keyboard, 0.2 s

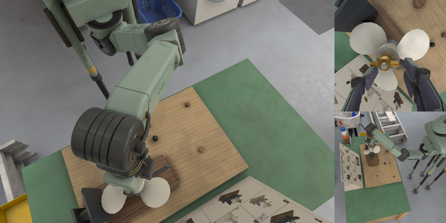R -81 481 51, -2 100 -8, 24 8 97, 51. Base. Camera 736, -2 91 42, 100 2 0

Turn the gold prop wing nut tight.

> a23 f1 w11 q5 j1
